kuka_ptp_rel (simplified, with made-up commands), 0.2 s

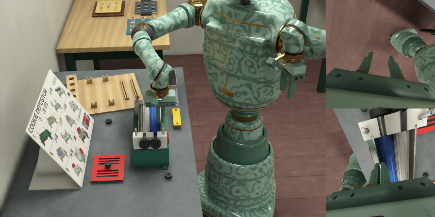R joints 95 12 -92 75 -125 107 -16, 531 -37 147, -1 -2 -100, 71 -71 1, 5. L joints 169 78 -134 130 163 -129 65, 312 348 327, -1 0 -100, -52 -85 0, 42. Torso joints 326. Base. Camera 1517 937 1125, -60 -58 -56, -69 73 -2

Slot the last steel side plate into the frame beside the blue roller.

R: PTP_REL {A1 -0.01, A2 -0.02, A3 0.00, A4 -0.07, A5 0.02, A6 -0.01, A7 -0.04}
R: GRIP(8.4)
